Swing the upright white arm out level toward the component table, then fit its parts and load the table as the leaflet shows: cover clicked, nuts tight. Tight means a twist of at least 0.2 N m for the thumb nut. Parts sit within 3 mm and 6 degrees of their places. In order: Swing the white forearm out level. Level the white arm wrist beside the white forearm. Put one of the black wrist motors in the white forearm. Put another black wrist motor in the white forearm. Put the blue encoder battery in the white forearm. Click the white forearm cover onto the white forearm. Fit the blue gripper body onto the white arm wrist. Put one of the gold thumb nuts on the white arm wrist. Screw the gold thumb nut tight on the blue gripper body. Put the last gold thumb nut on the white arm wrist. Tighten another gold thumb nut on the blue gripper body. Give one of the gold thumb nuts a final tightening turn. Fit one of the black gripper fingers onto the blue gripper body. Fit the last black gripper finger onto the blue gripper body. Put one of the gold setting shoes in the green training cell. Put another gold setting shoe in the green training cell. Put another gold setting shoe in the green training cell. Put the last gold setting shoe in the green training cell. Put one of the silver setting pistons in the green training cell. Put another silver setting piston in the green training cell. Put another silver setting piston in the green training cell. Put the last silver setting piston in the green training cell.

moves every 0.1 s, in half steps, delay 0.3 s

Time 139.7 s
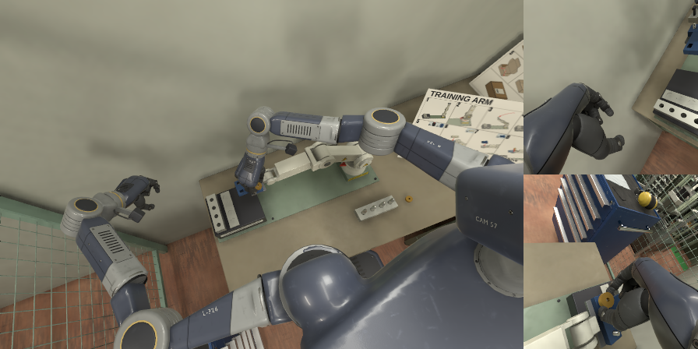C566 R473697322500600500453500412011t515528624i516563625m507544572r490540564l479539558e557643332 L395678307500600500483500401021t515478624i515428625m506457574r490460566l478461560e439625225

R503498503500526500500m500500497r500500497e523502521
R504498502502556501500m500500497r500500497l500500498
R504498500502570501500
R505496498499574502500m500500497r500501498l500501498e555504539
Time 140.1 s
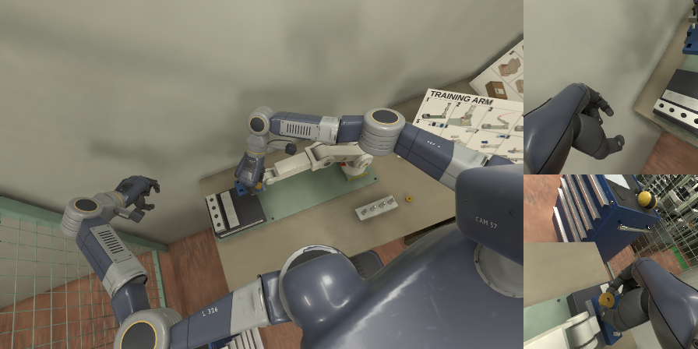C566 R472697322500600500450500413010t515528624i516563625m507544569r490540561l479539555e559644334 L395678307500600500483500401021t515478624i515428625m506457574r490460566l478461560e439625225

R505496498499576502500
R503498497499576502500e528472526
R504498495499574502500t504518495m500501498r499501499l500501499e518484514
R504498495499574502500e504512500
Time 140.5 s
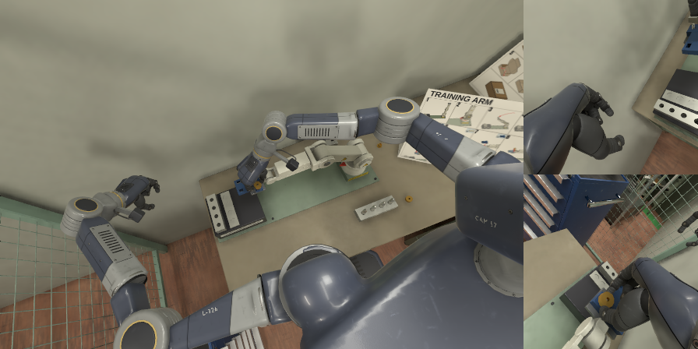C566 R472697323500600501414501449010t514529624i515563625m507544565r491540558l479540552e572645343 L395678308500600500483500401021t515478624i515428625m506457574r490460566l478461560e439625225

R504498495500578500500e492542483
R502498496500588500500r500501499l500501499e473556466
R501498498502600501500
R501498498502606501500
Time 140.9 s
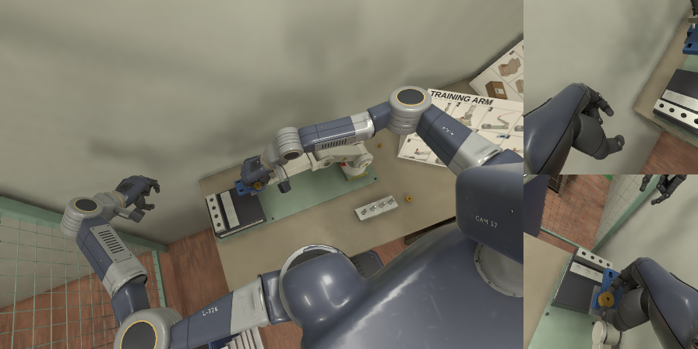C566 R473698322500600500400500503010t515529624i515563625m507545563r490541557l479541551e574646344 L395678307500600500483500401021t515478624i515428625m506457574r490460566l478461560e439625225

R501498498502608501500
R501496498502608501500t504520494i503482494r500501499
R502498496503606499500e415476421
R502498496501602498500
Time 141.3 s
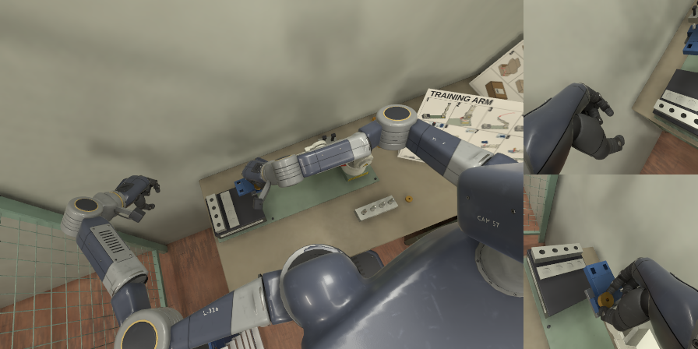C566 R473698323500600500428500570011t514528624i515562625m507545563r490542556l478542551e563651334 L396678307500600500483500401021t515478624i515428625m506457574r490460566l478461560e439625225

R502496496500594500500t504517495i502484495
R502496495500560500500t502507498i501493498
R504496495503518499500t500499500i500501500
R504498495501490498500t500497500i500501500e501496503
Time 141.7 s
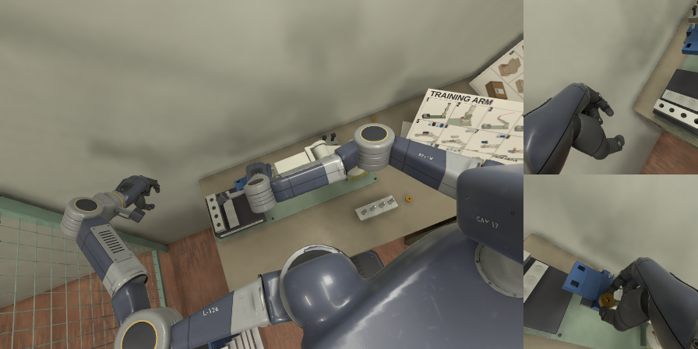C566 R472698323500600500498500600011t514528624i515563625m507545563r490543556l478542551e547647317 L395678307500600500483500401021t515478624i515428625m506457574r490460566l478461560e439625225

R504498495500476500500t500496500i500502499
R503498497500448500500t500496500i500502499
R503500497500418500500t500498500e555514573
R504500500498402499500
